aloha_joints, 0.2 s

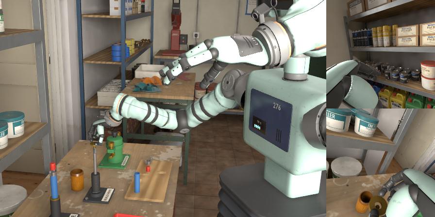R joints 21 47 -4 106 53 -116 131, 507 -438 214, 37 13 -92, 30 -95 -1, 16, tips 13 16 91, 15 53 92, 5 37 57. L joints 16 123 14 113 107 -45 98, 466 306 609, 52 -52 -68, -83 -47 -29, 81, tips 13 10 103, 18 -89 104, 3 -89 105. Torso joints 333. Base. Camera 676 786 719, -32 -90 -29, -94 33 3
[0.277, 2.151, 0.239, 1.968, 1.863, -0.783, 1.702, 1.00, 0.013, 0.010, 0.103, 0.018, -0.089, 0.104, 0.003, -0.089, 0.105, 0.368, 0.819, -0.062, 1.851, 0.930, -2.017, 2.280, 0.20, 0.013, 0.016, 0.091, 0.015, 0.053, 0.092, 0.005, 0.037, 0.057, 0.333, 0.000, 0.000, 0.000]

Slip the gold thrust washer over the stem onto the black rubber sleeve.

[0.278, 2.150, 0.240, 1.968, 1.864, -0.784, 1.702, 1.00, 0.013, 0.010, 0.103, 0.018, -0.089, 0.104, 0.003, -0.089, 0.105, 0.354, 0.816, -0.073, 1.844, 0.904, -1.982, 2.274, 0.17, 0.013, 0.017, 0.091, 0.015, 0.050, 0.091, 0.005, 0.037, 0.057, 0.333, 0.000, 0.000, 0.000]
